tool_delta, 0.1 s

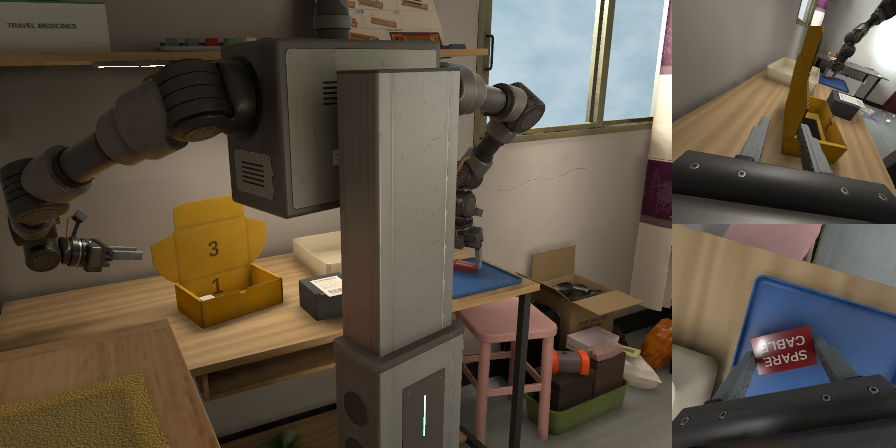R 374 561 1545, 17 95 25, 82 0 -57, 77. L -517 422 1288, 76 25 60, 63 -2 -78, 38. Base. Camera 593, -1 27 96, 100 3 0

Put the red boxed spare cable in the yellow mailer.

R499496474503501497498 L500500500
